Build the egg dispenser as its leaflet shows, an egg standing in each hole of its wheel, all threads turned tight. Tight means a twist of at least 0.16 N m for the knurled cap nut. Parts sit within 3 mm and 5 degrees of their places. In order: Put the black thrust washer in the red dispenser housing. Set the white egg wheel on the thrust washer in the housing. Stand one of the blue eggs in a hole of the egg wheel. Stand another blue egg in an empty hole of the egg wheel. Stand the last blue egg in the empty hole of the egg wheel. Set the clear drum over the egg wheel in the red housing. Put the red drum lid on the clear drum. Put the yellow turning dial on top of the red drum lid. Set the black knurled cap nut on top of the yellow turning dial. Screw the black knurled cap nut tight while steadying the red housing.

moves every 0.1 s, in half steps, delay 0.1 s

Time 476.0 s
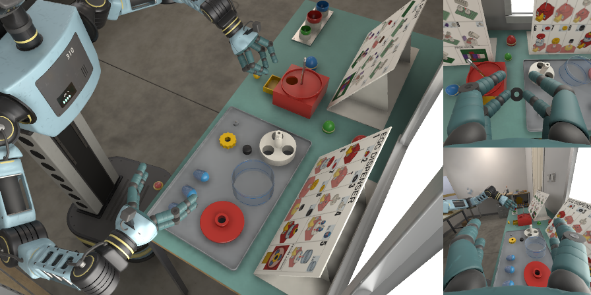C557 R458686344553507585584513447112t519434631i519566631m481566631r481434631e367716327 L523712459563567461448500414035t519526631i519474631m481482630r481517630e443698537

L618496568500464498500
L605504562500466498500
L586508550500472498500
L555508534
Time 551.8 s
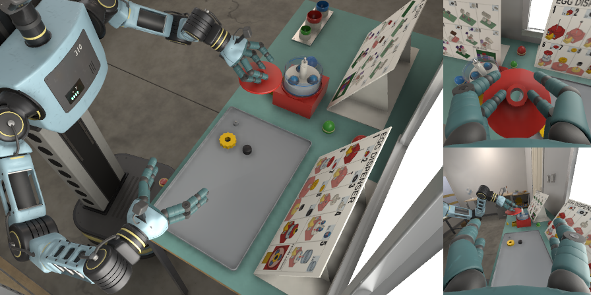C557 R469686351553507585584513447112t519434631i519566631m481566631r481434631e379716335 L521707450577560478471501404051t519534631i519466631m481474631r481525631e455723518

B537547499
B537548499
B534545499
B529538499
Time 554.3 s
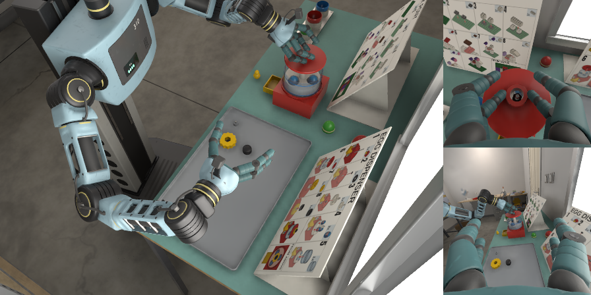C557 R499686370553507584584513446112t519434631i519566631m481566631r481434631e409716354 L551714470576560477471500404051t519534631i519466631m481474631r481525631e483726539

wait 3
L500506502
L500516502
L500530502
L500540502
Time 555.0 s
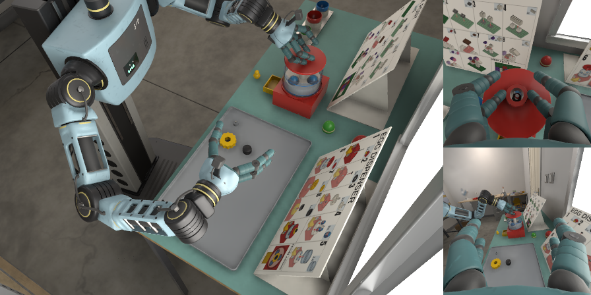C557 R499686370553507584584513446112t519434631i519566631m481566631r481434631e409716354 L551716470576561477471500404051t519534631i519466631m481474631r481525631e483726540

L500540502
L498538502
L498532502
L498526502
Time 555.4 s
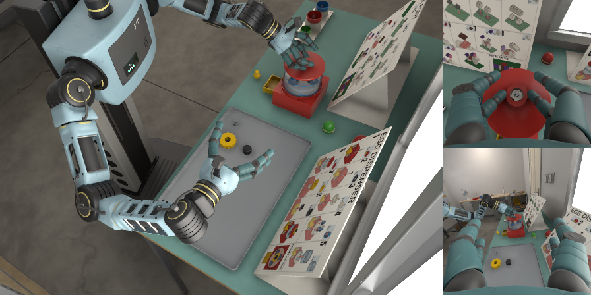C557 R499686370553507584584513446112t519434631i519566631m481566631r481434631e409716354 L552722470576560477471500404051t519534631i519466631m481474631r481525631e480729541

L498516502
hold
hold
hold
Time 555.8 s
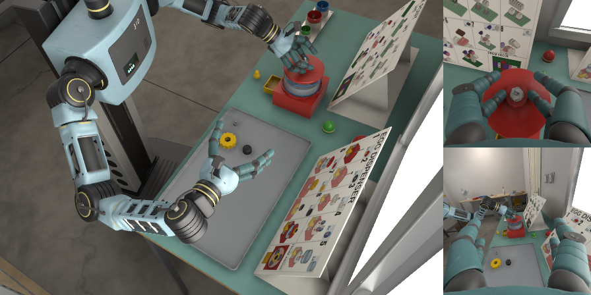C557 R499686370553507584584513446112t519434631i519566631m481566631r481434631e409716354 L552724470576560477471500404051t519534631i519466631m481474631r481525631e479730542

L500500502
hold
Lm500506499r500494499
Lm500499500r500501500
Lt500502500i500498500m500498500r500502500
Lt500505500i500495500m500496500r500504500
Lt500508500i500492500m500486500r500515500
Lt500505500i500495500r500517499
Lm500490500r500518499
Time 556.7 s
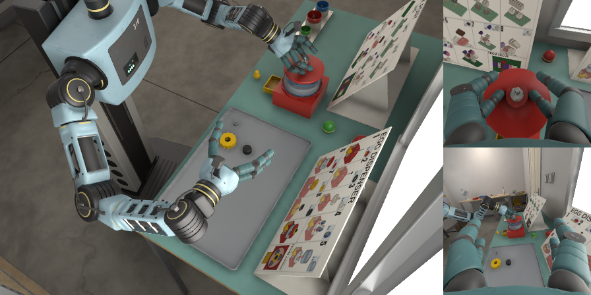C557 R499686370553507584584513446112t519434631i519566631m481566631r481434631e409716354 L552724470576560477471500404063t519540631i519460631m481464632r481535632e479730542

L498500502m500496499r500513498
L498484502r500503499e508492501
L498458502r500497500e520482493
L487434494500502500500r500494501e527476485
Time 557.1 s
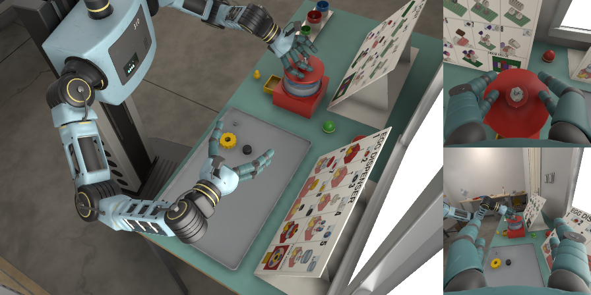C557 R499686370553507584584513446112t519434631i519566631m481566631r481434631e409716354 L552723470576561477471500404064t519540631i519460631m481460631r481545630e480729542

L465418479500508500500e532476471
L438428460500514502500e527482464
L413452441501520504500e519492461
L399480431501524504500
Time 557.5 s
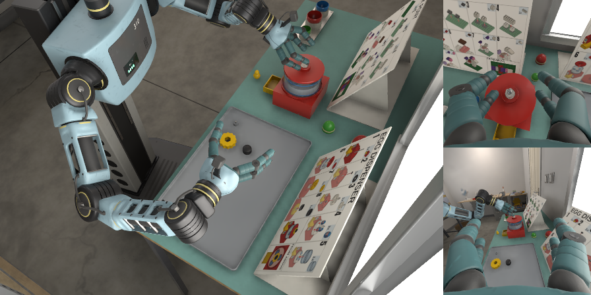C557 R499686370553507584584513446112t519434631i519566631m481566631r481434631e409716354 L544712465574561472465500406064t519540631i519460631m481460631r481540631e484726537

L392500425501528504500
L390516425501528504500
L389530427503528505500
L393544428503526507500e483524469
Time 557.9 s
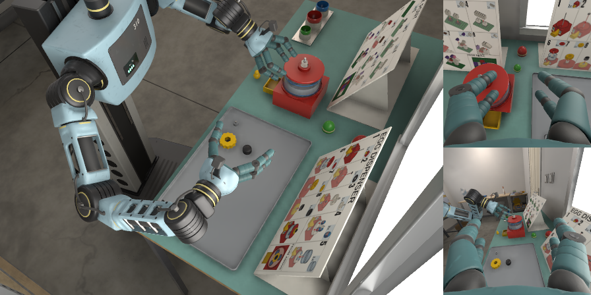C557 R499686370553507584584513447112t519434631i519566631m481566631r481434631e409716354 L527713453568563463452500412064t519540631i519460631m481460631r481540631e483728531

L396558432503526507500e478528476
L402566433501524504500e475530483
L404574436501524504500
L406576438501524504500
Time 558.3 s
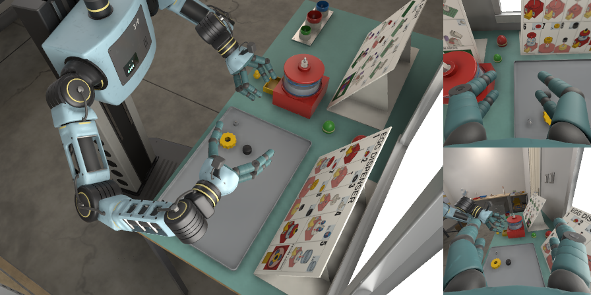C557 R499686370553507584584513447112t519434631i519566631m481566631r481434631e409716354 L511723441561565455441501419064t519540631i519460631m481460631r481540631e480733527

L406578438501524504500
L408578438501524504500
L407580440503522505500e469526482
L418580448501520504500e472522489
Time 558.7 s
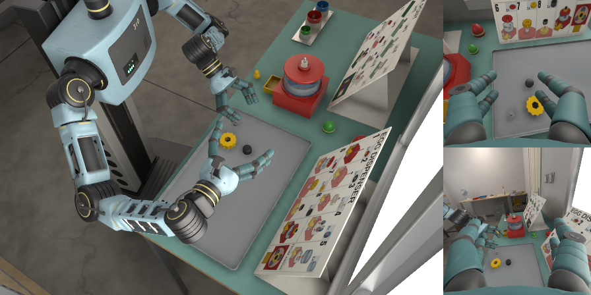C557 R499686370553507584584513446112t519434631i519566631m481566631r481434631e409716354 L496736431554567449431500427064t519540631i519460631m481460631r481540631e474738524

L438580462502516502500e475518502
L461566479
L479542490
L490520498
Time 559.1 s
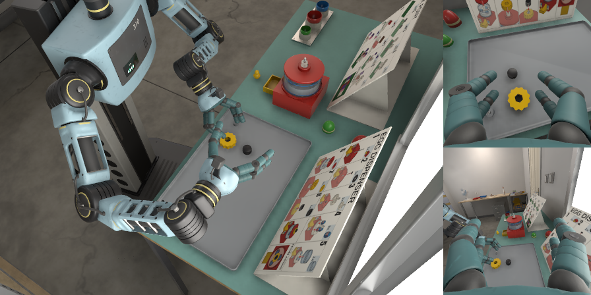C557 R499686370553507584584513446112t519434631i519566631m481566631r481434631e409716354 L489746426550568446427500432064t519540631i519460631m481460631r481540631e470740524

hold
hold
hold
hold
L500524502
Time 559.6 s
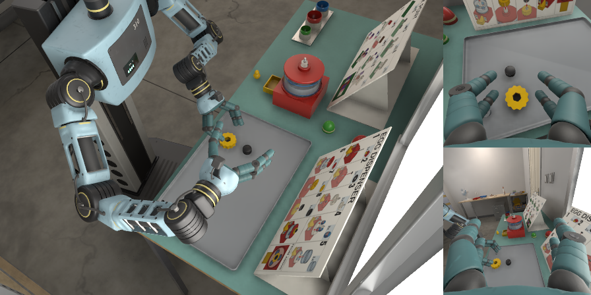C557 R499686370553507584584513446112t519434631i519566631m481566631r481434631e409716354 L488748425550568446426500432064t519540631i519460631m481460631r481540631e470741525

L502550502
L502568502
L500568502e486506522
L499550504
